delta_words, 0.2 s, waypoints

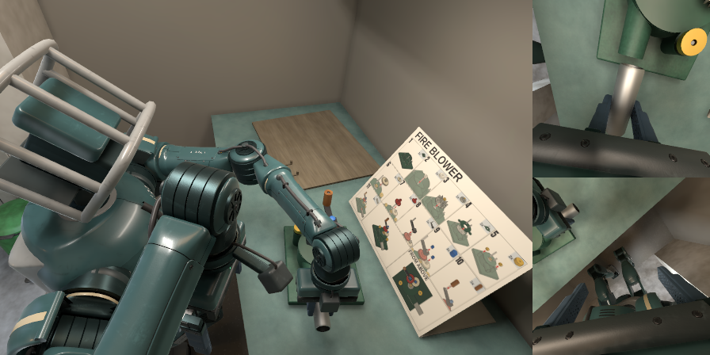R -62 430 219, -1 100 0, -26 0 -96, 110. L 116 648 315, 0 100 0, 100 0 1, 31. Base. Camera 733, 0 67 75, 100 -1 0

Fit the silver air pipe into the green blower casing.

R right 0 L right 1 down 25 tipaway 0 close 30 B500500500
